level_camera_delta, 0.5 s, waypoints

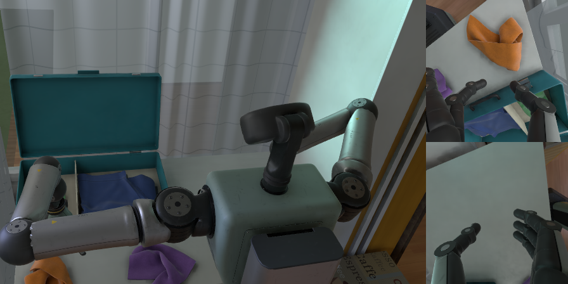R 388 1156 1190, 16 97 15, 10 14 -99, 59, tips 0 -39 145, 23 38 147, 0 38 146, -23 38 147. L -348 1157 973, -2 100 9, -94 -5 33, 41, tips 0 33 145, 23 -102 129, 0 -26 146, -23 -102 130. Base. Camera 1320, 8 59 80, 99 -13 0

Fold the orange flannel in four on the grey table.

R500500500500500500501t500500500i500500500m500501500r500501500 L508516468499465497496t500496499i500499500m500500500r500499499 B500500500
